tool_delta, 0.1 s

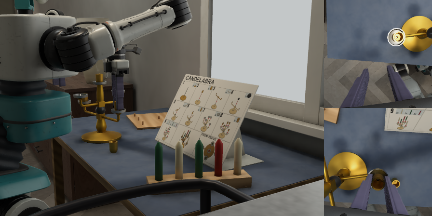R -159 252 1326, 1 100 0, 42 0 -91, 28. L -419 193 1508, 0 100 0, 67 0 -74, 44. Base. Camera 401, 0 19 98, 100 0 0

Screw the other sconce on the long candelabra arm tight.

R500500500500500501516 L500500500 B500500500
